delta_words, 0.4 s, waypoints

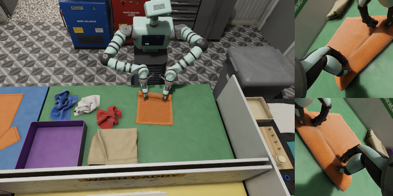R 37 1121 830, 1 99 10, 10 10 -99, 19, tips 13 24 104, 18 55 105, 4 56 105. L 187 1122 820, 0 99 11, 21 -10 97, 15, tips 13 -26 104, 18 -54 105, 3 -54 105. Base. Camera 1953, 4 81 58, 100 -5 0

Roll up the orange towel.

R up 2 away 5 tipaway 2 open 12t500495500i500506500m500505500 L up 1 away 5 tipaway 2 open 14t500507500i500495500m500495500 B500500500
